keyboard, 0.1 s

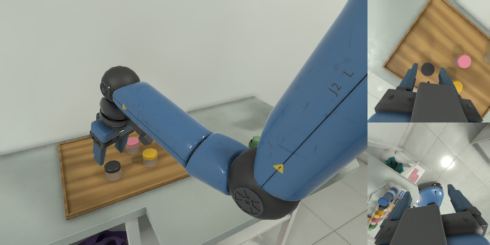R 665 270 692, 0 100 0, 97 0 -24, 94. L -189 388 500, -30 93 22, 60 0 80, 56. Base. Camera 475, 0 51 86, 100 -1 0

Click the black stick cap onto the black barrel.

L> f5
